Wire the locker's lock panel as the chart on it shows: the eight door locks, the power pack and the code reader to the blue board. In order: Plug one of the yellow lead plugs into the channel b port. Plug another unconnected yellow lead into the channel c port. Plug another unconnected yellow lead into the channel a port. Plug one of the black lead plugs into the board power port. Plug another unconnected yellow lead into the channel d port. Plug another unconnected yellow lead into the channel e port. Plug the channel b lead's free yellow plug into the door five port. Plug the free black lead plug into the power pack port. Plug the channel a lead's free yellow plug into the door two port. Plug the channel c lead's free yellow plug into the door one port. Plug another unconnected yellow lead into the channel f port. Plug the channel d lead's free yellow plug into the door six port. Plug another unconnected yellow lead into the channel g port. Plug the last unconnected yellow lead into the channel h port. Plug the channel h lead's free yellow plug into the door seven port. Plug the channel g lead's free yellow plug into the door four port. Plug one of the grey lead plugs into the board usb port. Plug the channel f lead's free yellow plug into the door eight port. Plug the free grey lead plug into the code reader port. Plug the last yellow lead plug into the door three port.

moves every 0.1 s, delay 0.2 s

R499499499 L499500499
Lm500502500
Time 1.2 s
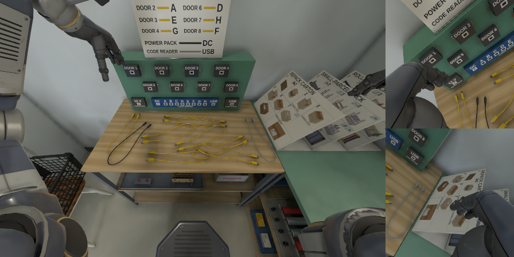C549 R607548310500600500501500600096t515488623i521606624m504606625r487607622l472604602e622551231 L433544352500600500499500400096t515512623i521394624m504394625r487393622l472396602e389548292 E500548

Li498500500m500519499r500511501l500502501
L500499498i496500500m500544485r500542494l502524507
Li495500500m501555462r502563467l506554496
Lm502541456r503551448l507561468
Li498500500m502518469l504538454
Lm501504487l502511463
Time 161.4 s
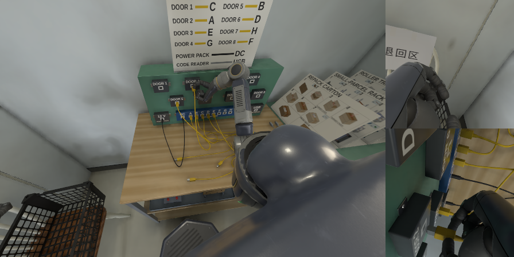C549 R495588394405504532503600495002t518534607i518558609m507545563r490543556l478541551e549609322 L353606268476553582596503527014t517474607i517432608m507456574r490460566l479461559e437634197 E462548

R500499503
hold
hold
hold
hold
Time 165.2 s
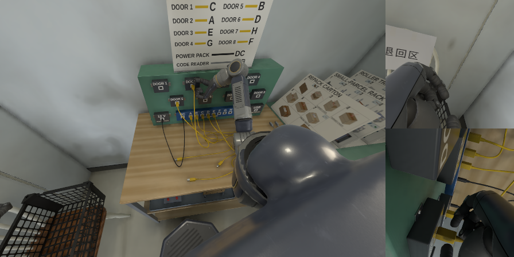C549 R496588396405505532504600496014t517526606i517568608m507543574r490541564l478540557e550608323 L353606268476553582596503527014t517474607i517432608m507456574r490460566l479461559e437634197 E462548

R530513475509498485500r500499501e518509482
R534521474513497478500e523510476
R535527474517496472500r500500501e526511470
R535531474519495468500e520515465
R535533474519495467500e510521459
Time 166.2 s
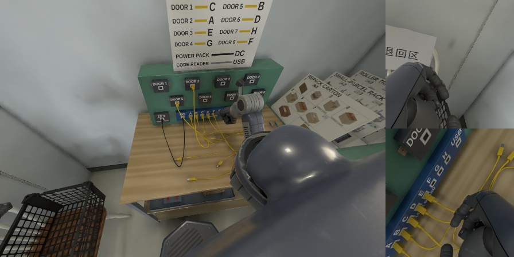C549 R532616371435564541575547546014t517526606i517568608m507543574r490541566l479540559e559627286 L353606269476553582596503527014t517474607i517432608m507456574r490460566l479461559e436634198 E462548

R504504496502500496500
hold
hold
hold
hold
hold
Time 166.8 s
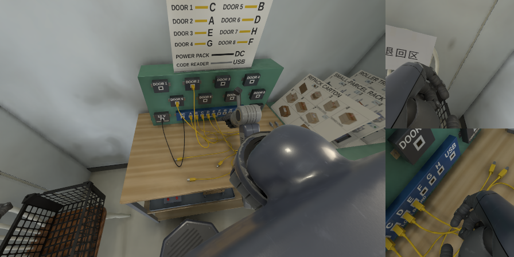C549 R533618370439566543578541548014t517526606i517568608m507543574r490541566l479540559e553630281 L353606269476553582596503527014t517474607i517432608m507456574r490460566l479461559e437634198 E462548

R499500500
hold
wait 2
B500499497
B498497488
B496494474
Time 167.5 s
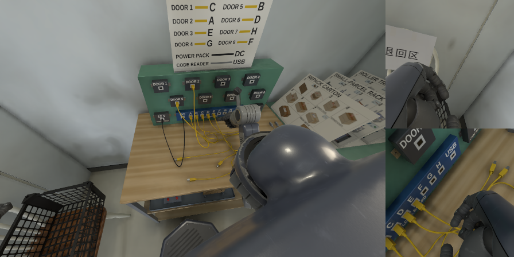C549 R533619371439566543578541548014t517526606i517568608m507543574r490541566l479540559e553630282 L353607269476552582596503527014t517474607i517432608m507456574r490460566l479461559e437634198 E462548

B494491460
B493488448
B491486439
B490485433
B490485429
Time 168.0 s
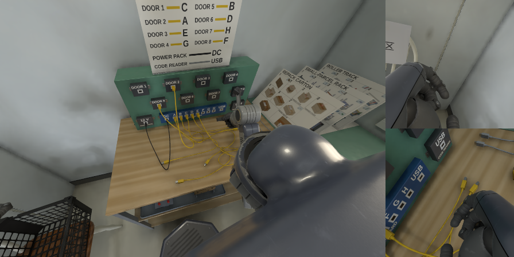C549 R533619370439566543578541548014t517526606i517568608m507543574r490541566l479540559e551630282 L353606268476553582596503527014t517474607i517432608m507456574r490460566l479461559e437634196 E462548

B490485429
B490485432
B491486438
B492488447
B494491459
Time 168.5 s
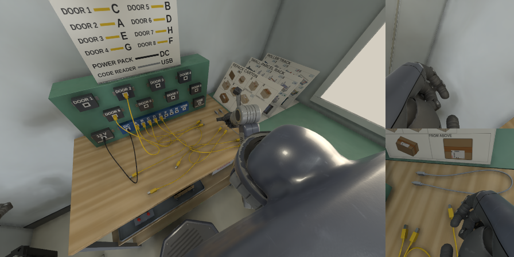C549 R533619370439566543578541548014t517526606i517568608m507543574r490541566l479540559e551630282 L352606268476553582596503527014t517474607i517432608m507456574r490460566l479461559e436634196 E462548

B496494473
B498497487
hold
hold
hold
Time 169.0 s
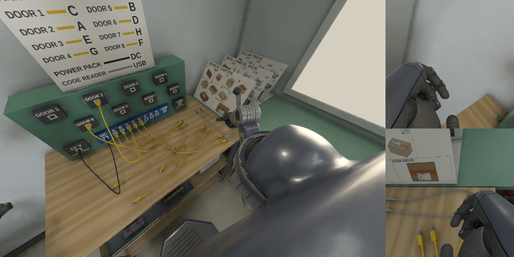C549 R533619370439566543578541548014t517526606i517568608m507543574r490541566l479540559e553630281 L352606269476553582596503527014t517474607i517432608m507456574r490460566l479461559e436634198 E462548

hold
hold
hold
hold
hold
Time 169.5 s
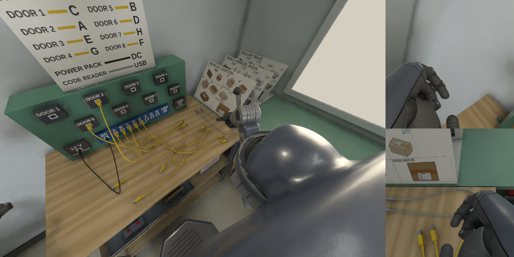C549 R533619370439566543578541548014t517526606i517568608m507543574r490541566l479540559e553630281 L353606269476553582596503527014t517474607i517432608m507456574r490460566l479461559e437634198 E462548

E512500
E537500
E568500
E590500
E594500
E575500
hold
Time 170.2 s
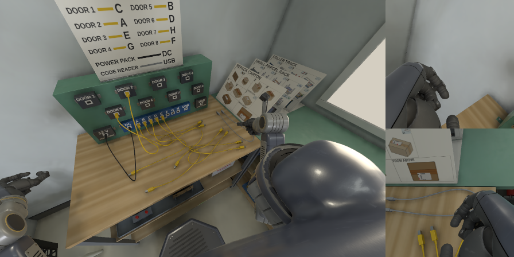C549 R579619349457566561589541519014t517526606i517568608m507543574r490541566l479540559e568630258 L375606314505553585600503493014t517474607i517432608m507456574r490460566l479461559e430634219 E482548

hold
hold
hold
hold
hold
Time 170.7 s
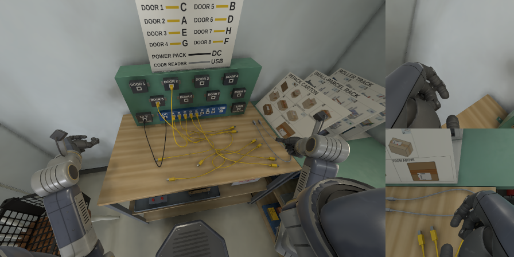C549 R597619335467566567591541505014t517526606i517568608m507543574r490541566l479540559e572630247 L389606332518553583597503477014t517474607i517432608m507456574r490460566l479461559e430634229 E491548

hold
R493499498500494500500t500501500i500498500e495502502
R484499497500487500500t501506498i501494498m500500498r500500498l500500499e490504502
R472499496500479499500t501503499i501497499m499500500r500500499l500499500
R461499495500471499500t501508497i501493497m500500498r500500498l500500498
R449500494500465499500t500499501i499502501m500500501r500500501l500500501e489504502
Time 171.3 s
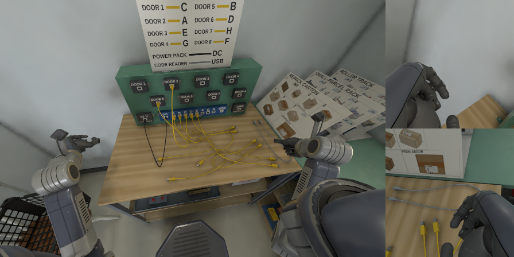C549 R589619334455567559589540522009t517530605i518564607m506543573r490541565l479539559e568631247 L389606332518553583597503477014t517474607i517432608m507456574r490460566l479461559e430634229 E491548

R441501493500463498500e489503504
R437502493501465497500i499504502e491503501
R437503493502468496500t500498501
R436505493503470495500
R436508493504472495500
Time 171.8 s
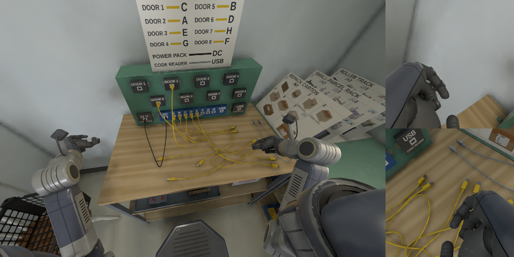C549 R556620329432570521559536572010t517529606i517566608m506543574r490541566l479539560e563633248 L389606332518553583597503478014t517474607i517432608m507456574r490460566l479461559e429634229 E491548

R437511492505472494500
R438515492508471493500
R441522493512469492500
R446529494516468492500
R451533495518470492500e436492473
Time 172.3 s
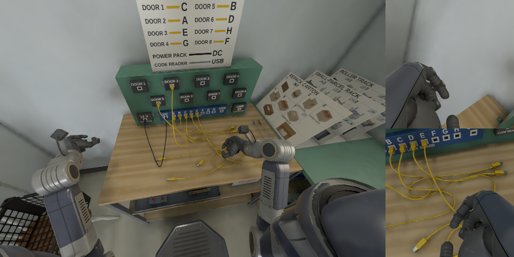C549 R519630324440579492507516598011t517529606i517566608m506543574r490541566l479539560e547635244 L390606332518553583597503478014t517474607i517432608m507456574r490460566l479461559e430634229 E491548

R456535496517474494500
R458534497514481496500
R458531498510488497500
R456525499505495499500e485492484
R454520500502499500500e488494490
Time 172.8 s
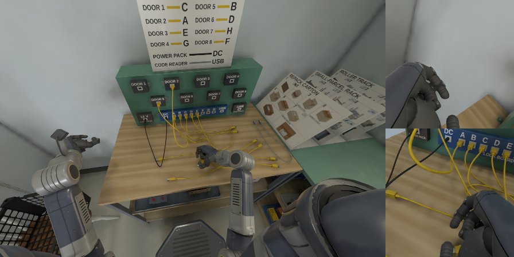C549 R494648323451587491470493595011t517529606i517566608m506543574r490541566l479539560e524630231 L390607332518553583597503477014t517474607i517432608m507456574r490460566l479461559e430634229 E491548

R455515504e494498499
R458513509e494500507
R465510515e485497513
R469507519e478495517
R471504519
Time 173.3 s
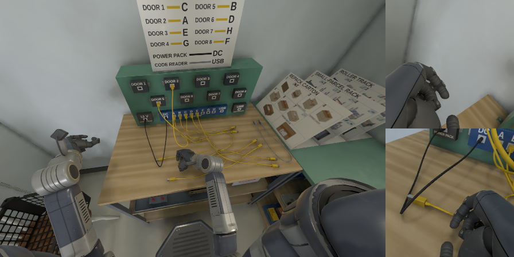C549 R471656328451587491469492595011t517529607i517566608m506543574r490541566l479539560e518628232 L390607332518552583597503477014t517474607i517432608m507456574r490460566l479461559e430634229 E491548

R473503517
R477501514
R482501509
R488501505
R492500502
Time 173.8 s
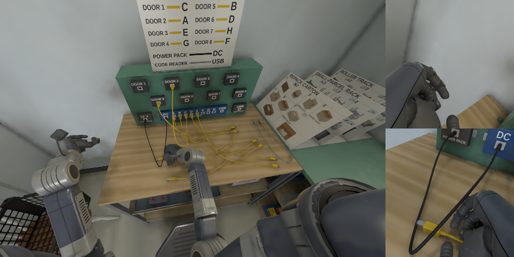C549 R458657335451587492469492595011t517529607i517566608m506543574r490541566l479539560e507624239 L390607332518552583597503478014t517474607i517432608m507456574r490460566l479461559e430634229 E491548

hold
hold
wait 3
R502500499
R503500499
hold
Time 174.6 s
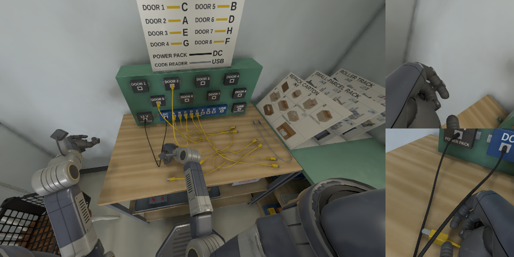C549 R455658336451587492470492595011t517529607i517566608m506543574r490541566l479539560e505623240 L390606332518552583597503477014t517474607i517432608m507456574r490460566l479461559e430634229 E491548

hold
hold
R497499499499501498500
R494499498497501496500
R494503498497501496500
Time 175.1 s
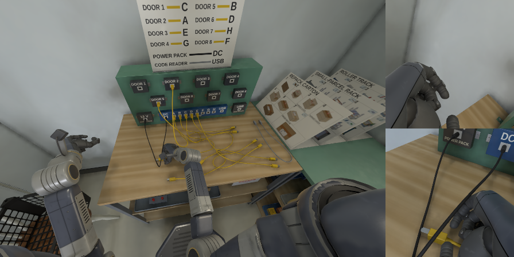C549 R455658336452587491471493595011t517529607i517566608m506543574r490541566l479539560e504622240 L390606332518552583597503477014t517474607i517432608m507456574r490460566l479461559e430634229 E491548

R496507498498501497500
R498508499
R501507500t500504500i500496500
R502505499t500505500i501495500
Ri501495500
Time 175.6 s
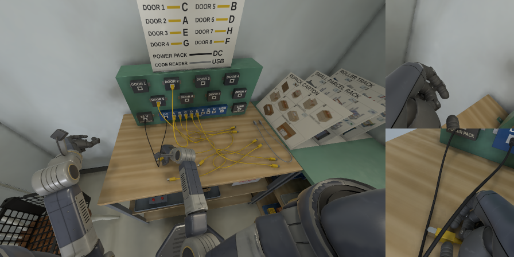C549 R453661336455589489471497596010t517529607i517565608m506543574r490541566l479539560e502621241 L390607332518552583597503477014t517474607i517432608m507456574r490460566l479461559e430634229 E491548

Ri501495500
Rt500501500i500495500
Rt500501500i500495500
Rt501502498i501495498l500500499
Rt502512493i503487492m500500498r500500497l500500498
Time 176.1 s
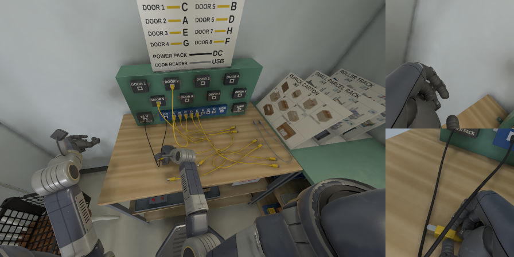C549 R453662335455589489471497596003t517533607i518558609m506543574r490541566l479539560e502621241 L390606332518552583597503477014t517474607i517432608m507456574r490460566l479461559e430634229 E491548

Rt502521487i504481486m500500497l501500497
Rt503522487i505480486m500500497r500500497
R503498500i505479485m500500497r500500497l501501497
R506496500t503522486m500500497r500500497
R513494500t502523486m500500497r500500497l500500498
